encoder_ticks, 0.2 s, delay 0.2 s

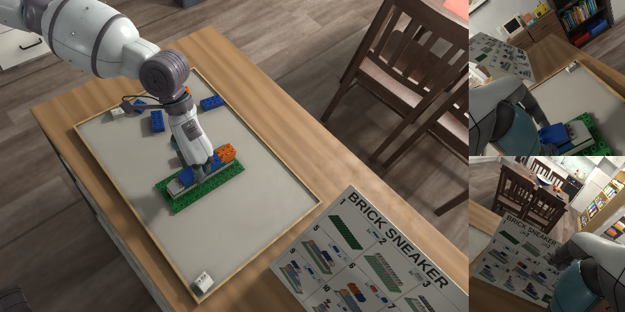R joints 121 67 -38 104 -102 105 -152, 669 -452 366, 0 0 -100, 100 0 0, 119, tips 21 -14 152, 30 130 154, 6 130 155. L joints 140 41 -103 101 121 -50 -35, 726 21 83, 1 -4 -100, -10 99 -4, 13, tips 21 -35 152, 23 -81 154, 9 -56 79. Torso joints 286. Base. Camera 505 -319 848, 37 36 -85, 82 -56 12
3427,2814,1611,3231,888,3243,319,119,21,-14,152,30,130,154,6,130,155,3638,2517,876,3194,3422,1478,1650,13,21,-35,152,23,-81,154,9,-56,79,286,0,0,2048

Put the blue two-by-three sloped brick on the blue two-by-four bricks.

3427,2814,1611,3230,888,3243,319,119,21,-14,152,30,130,154,6,130,155,3637,2518,879,3195,3422,1474,1652,15,21,-33,152,23,-82,154,9,-56,78,285,0,0,2048
